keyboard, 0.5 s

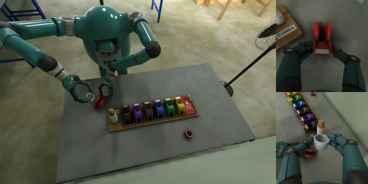R -246 603 318, 62 72 -31, -30 -14 -94, 36, tips 0 -30 145, 12 21 146, -12 25 146. L -231 838 447, -32 74 -59, -88 0 48, 38, tips 0 28 145, 12 -28 146, -12 -27 146. Base. Camera 879, 2 87 50, 100 -3 0

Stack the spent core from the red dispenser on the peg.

R> d74 r5 s32 k11 l21 x15 L> x15
